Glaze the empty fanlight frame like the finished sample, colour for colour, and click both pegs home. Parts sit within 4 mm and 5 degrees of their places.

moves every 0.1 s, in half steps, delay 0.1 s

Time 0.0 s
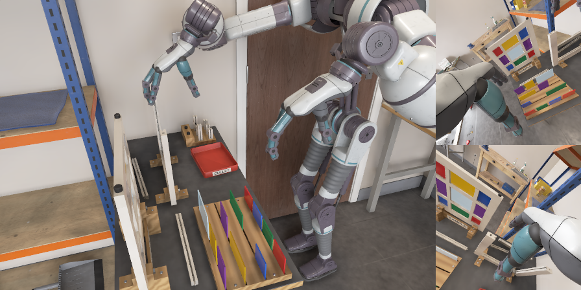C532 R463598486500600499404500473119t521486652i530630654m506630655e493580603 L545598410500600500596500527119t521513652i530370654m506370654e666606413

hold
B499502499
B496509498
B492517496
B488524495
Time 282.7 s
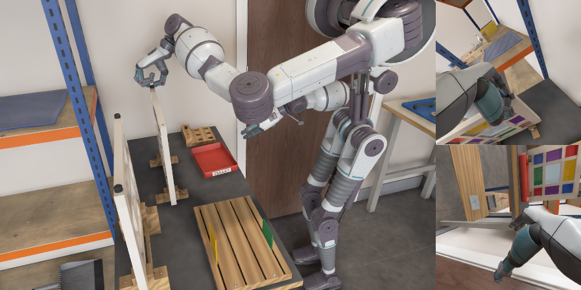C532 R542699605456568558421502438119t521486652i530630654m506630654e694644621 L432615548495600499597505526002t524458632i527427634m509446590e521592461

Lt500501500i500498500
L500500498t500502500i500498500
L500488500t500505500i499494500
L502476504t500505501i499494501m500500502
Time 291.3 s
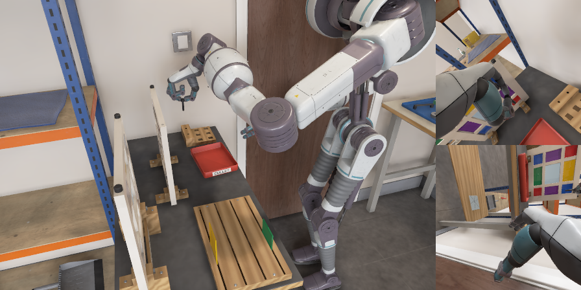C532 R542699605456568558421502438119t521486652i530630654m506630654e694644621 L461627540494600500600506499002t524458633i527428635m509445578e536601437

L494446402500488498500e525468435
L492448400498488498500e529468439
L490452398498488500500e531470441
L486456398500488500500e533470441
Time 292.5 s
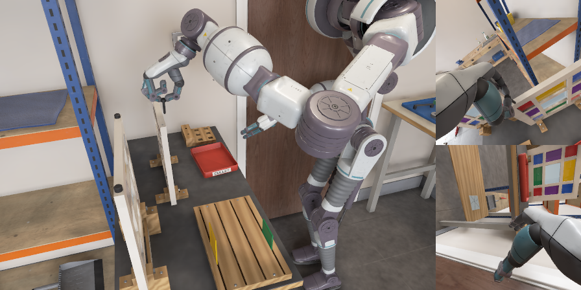C532 R542699605456568558421502438119t521486652i530630654m506630654e694644621 L454600477494600499597506524002t524458633i527428635m509445578e558584403

L493522470498496500500
L494524488
L496512496
hold
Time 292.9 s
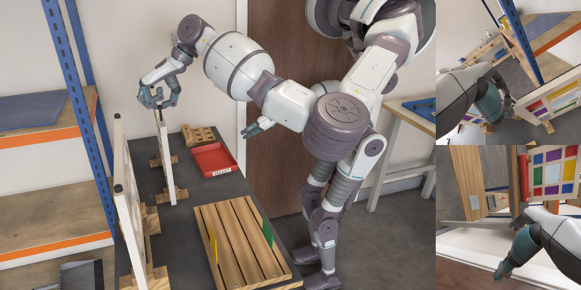C532 R542699605456568558421502438119t521486652i530630654m506630654e694645621 L453603473494600499596506526002t524458633i527428635m509445578e560585402

hold
hold
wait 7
L502500496500500498500
L502500492498500496500
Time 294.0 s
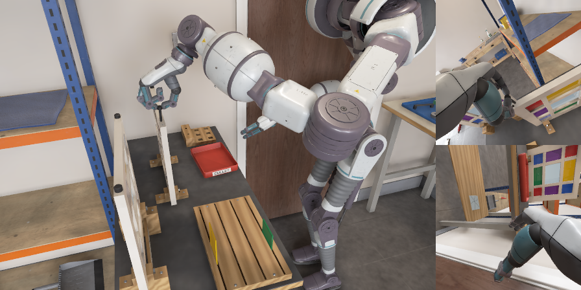C532 R542699605456568558421502438119t521486652i530630654m506630654e694644621 L453604473494600499596506526002t524458633i527428635m509445578e560585402

L502500488498500496500
L502502490498500496500
L502504492
L500506496
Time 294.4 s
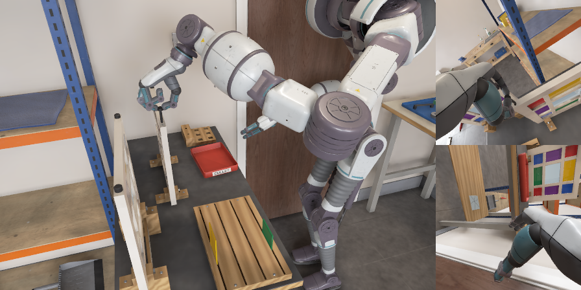C532 R542699605456568558421502438119t521486652i530630654m506630654e694644621 L454604470497600497596503526002t524458633i527428635m509445578e560584402

L500508498
L500508500
L500508500
L500508500
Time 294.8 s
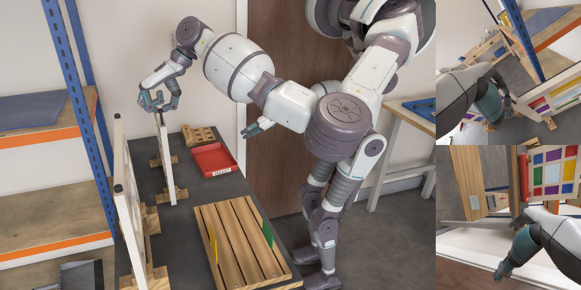C532 R542699605456568558421502438119t521486652i530630654m506630654e694644621 L454605470497600497596503526002t524458633i527428635m509445578e561585401

hold
Lt503488494
hold
hold
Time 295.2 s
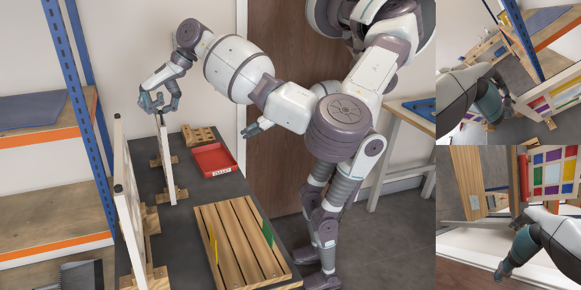C532 R542699605456568558421502438119t521486652i530630654m506630654e694645621 L454606470497600497596503526002t525458633i528428635m509445578e561585401

hold
L500512500
L500524500500500498500
L500528500
